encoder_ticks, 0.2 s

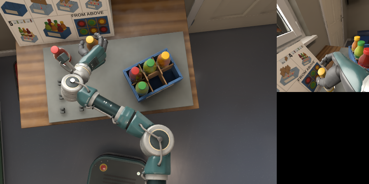R joints 77 -3 -85 68 15 -83 151, 713 165 192, 67 42 -61, 53 -85 0, 42, tips 15 18 124, 24 75 126, 6 75 125, -10 40 66, -21 39 60. Torso joints 676. Base. Camera 451 -65 1155, 10 2 -99, 16 -99 0
2923,2014,1086,2824,2216,1098,3765,42,15,18,124,24,75,126,6,75,125,-10,40,66,-21,39,60,676,0,0,2048

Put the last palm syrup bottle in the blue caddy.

2905,2009,1075,2808,2202,1115,3777,34,15,22,124,24,69,126,6,70,125,-10,40,65,-21,39,60,676,0,0,2048
